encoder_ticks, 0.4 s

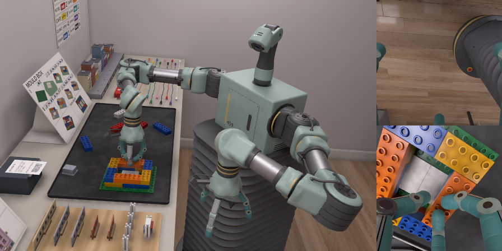R joints 90 48 -91 121 -124 101 -15, 431 -196 62, 6 7 -100, -56 -82 -9, 16, tips 0 -22 147, 12 5 140, -12 5 140. L joints 92 57 -77 129 -124 125 -61, 370 258 133, 0 0 -100, 0 -100 0, 142, tips 0 82 147, 71 -41 147, -71 -41 147. Torso joints 257. Base. Camera 926 828 843, -52 -71 -48, -83 55 8
3073,2597,1009,3420,639,3200,1880,16,0,-22,147,12,5,140,-12,5,140,3090,2700,1168,3515,636,3469,1352,142,0,82,147,71,-41,147,-71,-41,147,257,0,0,2048

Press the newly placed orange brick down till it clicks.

3056,2597,1000,3413,633,3188,1880,50,0,-22,147,33,22,152,-32,20,152,3093,2696,1167,3510,636,3471,1350,142,0,82,147,71,-41,147,-71,-41,147,256,0,0,2048
